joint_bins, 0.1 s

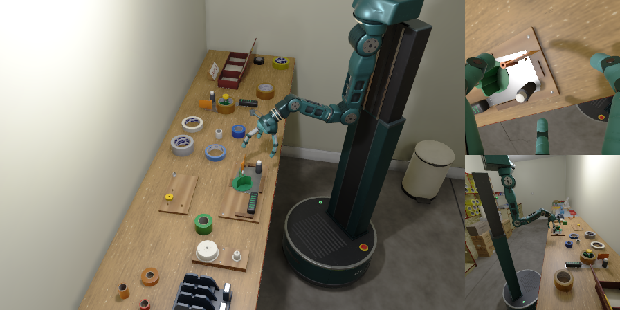R joints 22 -5 118 15 -55 160, 459 -124 116, 32 -9 -94, -94 7 -32, 132, tips 0 -74 152, 65 37 152, -64 37 153. Torso joints 811. Base. Camera 1256 1050 1290, -37 -66 -66, -87 49 1

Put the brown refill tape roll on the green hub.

143 125 131 129 127 126 228 128 128 128 128 128 128 128 128 128 128 128 128 128
